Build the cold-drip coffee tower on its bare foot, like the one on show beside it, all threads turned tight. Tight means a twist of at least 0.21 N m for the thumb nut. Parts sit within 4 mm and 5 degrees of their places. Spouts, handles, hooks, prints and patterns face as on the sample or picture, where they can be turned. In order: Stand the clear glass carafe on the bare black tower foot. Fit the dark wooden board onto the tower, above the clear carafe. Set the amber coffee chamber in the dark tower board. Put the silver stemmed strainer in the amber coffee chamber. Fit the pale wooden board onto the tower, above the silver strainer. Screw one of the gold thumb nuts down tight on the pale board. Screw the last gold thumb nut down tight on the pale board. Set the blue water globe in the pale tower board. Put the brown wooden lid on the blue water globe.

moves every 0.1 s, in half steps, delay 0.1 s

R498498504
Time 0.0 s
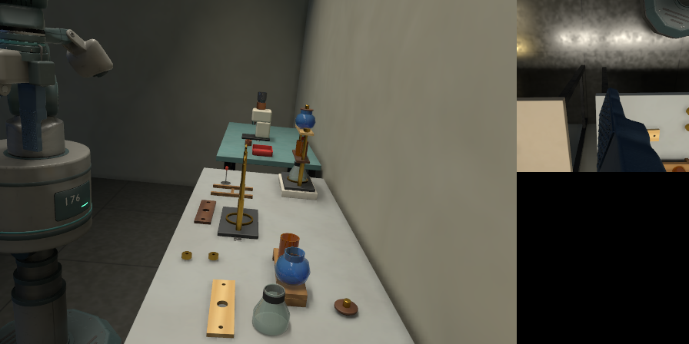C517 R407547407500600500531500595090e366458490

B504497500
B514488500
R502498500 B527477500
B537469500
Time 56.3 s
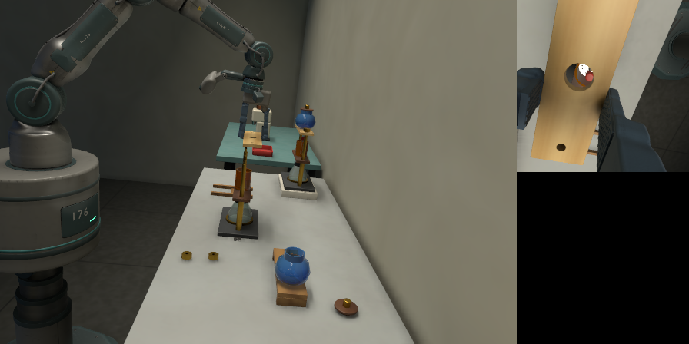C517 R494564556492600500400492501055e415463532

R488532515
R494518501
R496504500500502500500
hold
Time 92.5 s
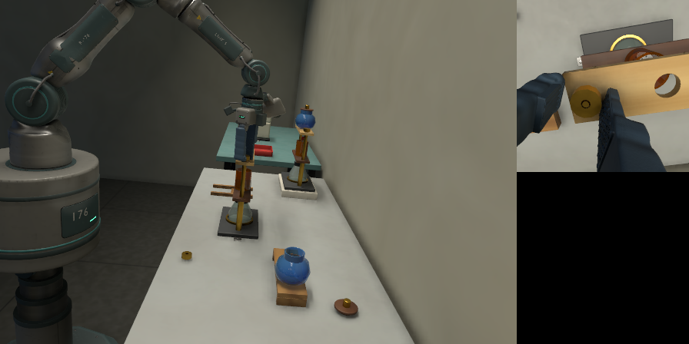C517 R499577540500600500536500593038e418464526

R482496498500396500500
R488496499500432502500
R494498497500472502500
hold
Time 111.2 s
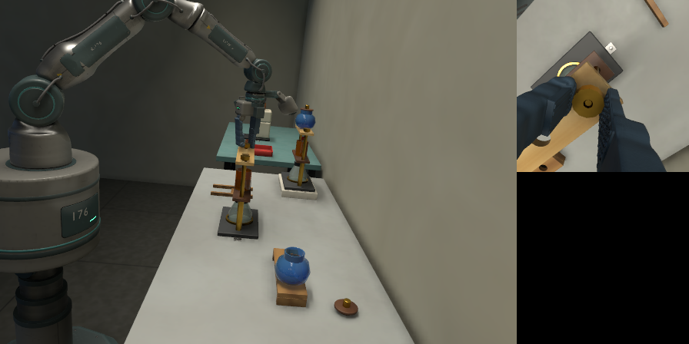C517 R501577576500600501590500543028e422471543

R496498483498626500500
R492498483498626500500
R490498485498624500500
R487498487498616502500
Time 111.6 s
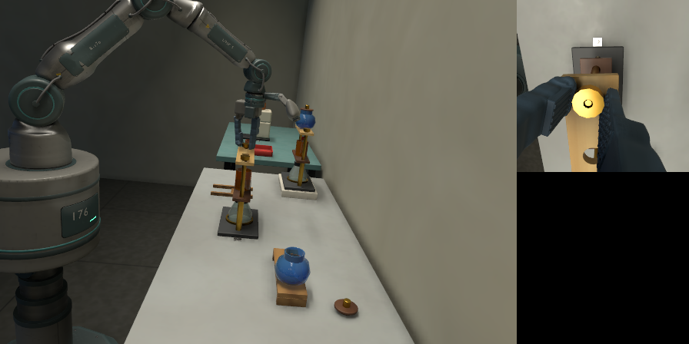C517 R501577573500600501591500458027e421470541

R491498491498576502500
R494498495498532502500
R496498498
hold
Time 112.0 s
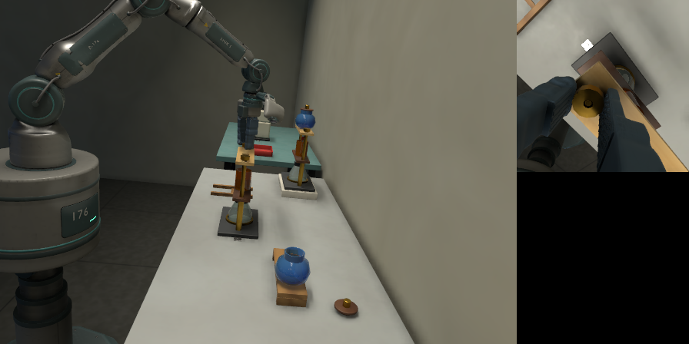C517 R500577572500600500555500416027e420469541

hold
R500498496500500500511
R502500496500492500500
R506500499500452500500
R509500505500408500500
R509498513500382500500
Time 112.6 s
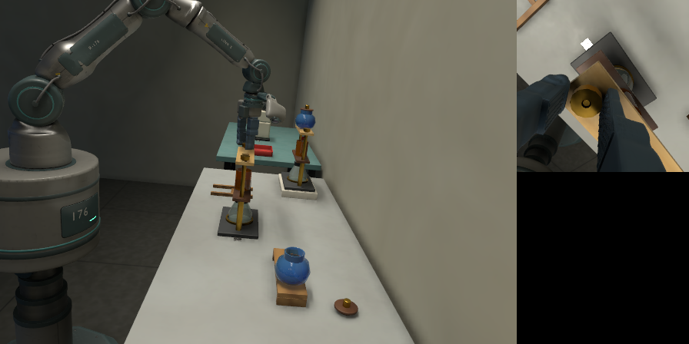C517 R500577572500600500564500423038e421470541

R504496517500378500500
R500496516502378500500
R496496516502380500500
R492498515502380498500
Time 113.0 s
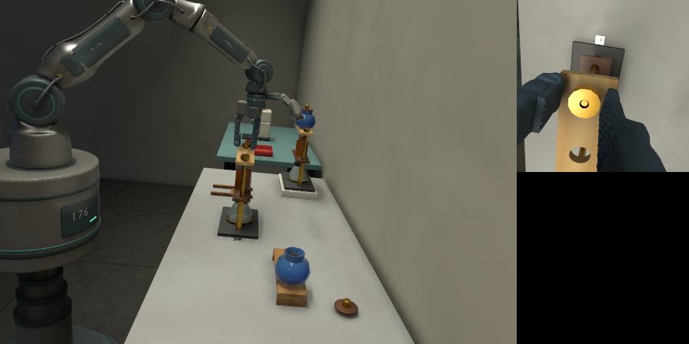C517 R502577575499600499600501495039e423472543

R490496515502380498500
R487496513502378500500
R485496510502378500500
R483498506502380500500
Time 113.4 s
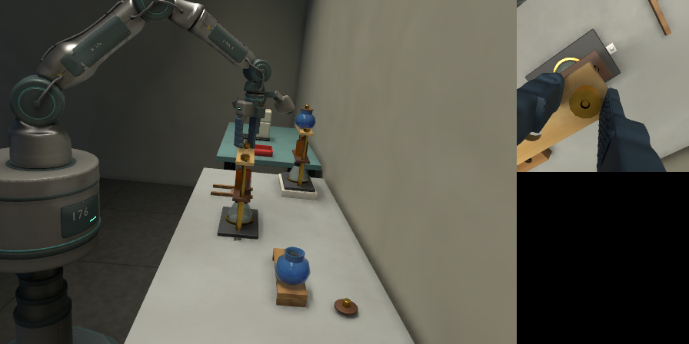C517 R501577578500600500570500571039e422472544

R481496504502380500500
R482496500500380500500
R480498496500380500500
R481498492500380502500
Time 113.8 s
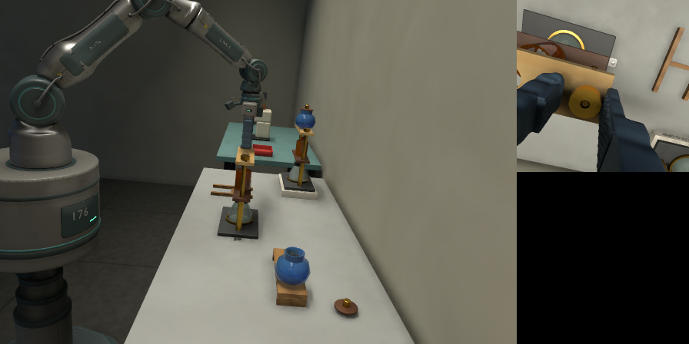C517 R498577579501600500493500600039e420470544

R483496490500378502500
R487496488500378500500
R488496485500380500500
R490498481500380502500
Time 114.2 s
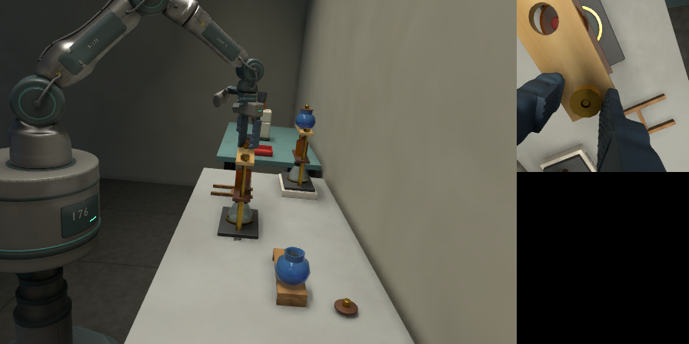C517 R495577578501600500420500561039e418468543

R494496481500380502500
R498498482500380500500
R502496482500380500500
R506496485500378500500
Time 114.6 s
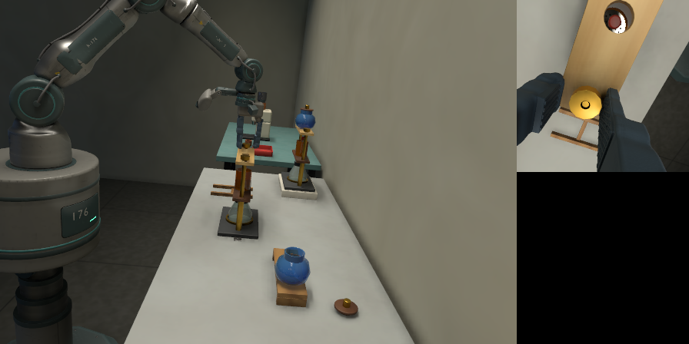C517 R494577574500600500402500481039e417467541

R508498487500378500500
R509498489500380500500
R511498489500388500500
R507496493500426498500
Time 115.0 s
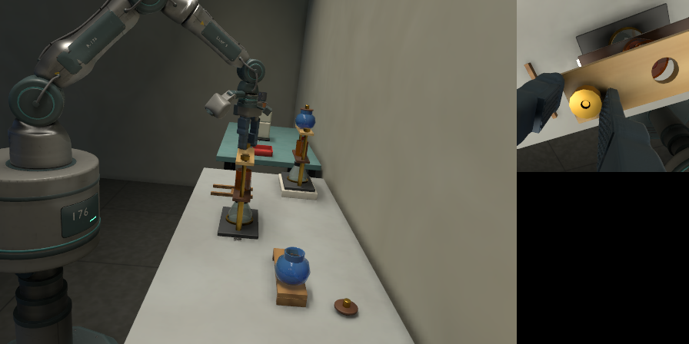C517 R496577572499600501449500414039e418467540

R502498496500468498500
hold
hold
R498496504498502500476
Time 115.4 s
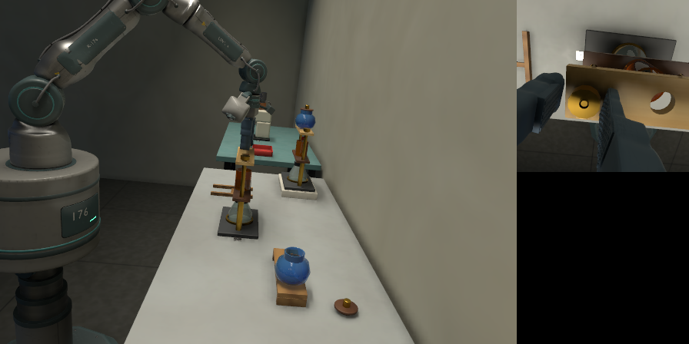C517 R497577571500600500481500402039e419468540

R497496506
hold
R498498502500508498500
R494498503500548498500
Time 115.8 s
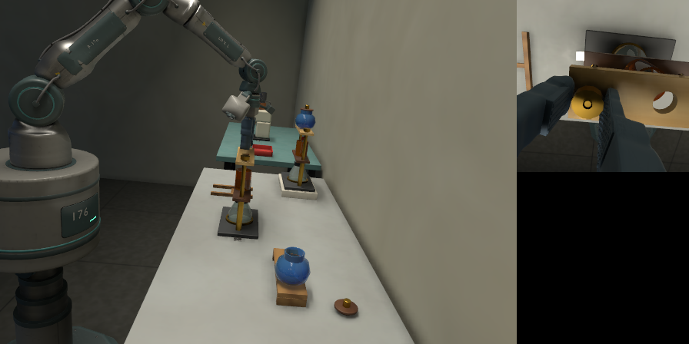C517 R497577571500600499480499402028e419468541

R489498505500590500500
R487498507502616500500
R489498509502622500500
R491498511500624500500
